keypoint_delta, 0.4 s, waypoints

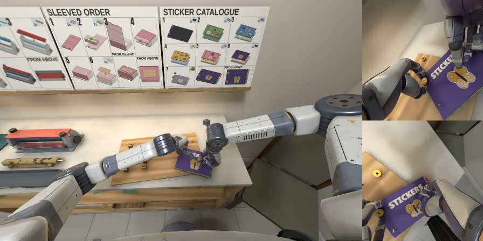R 103 572 281, -56 82 -10, 81 57 15, 13, tips 15 33 124, 23 61 125, 6 60 125, -10 40 66, -21 39 59. L 5 576 343, 2 100 3, -48 4 -88, 26, tips 15 -26 124, 24 -68 126, 7 -67 125, -10 -40 66, -21 -39 60. Base. Head -3 45. Camera 622, 0 71 70, 100 0 0

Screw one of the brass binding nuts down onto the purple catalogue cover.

R501506500492495498504504500t500500500i501505501m500509503r500500500l500500500 L502502500501499505495500498t500496500i500504500m500503500r500500500l500500500 B500500500
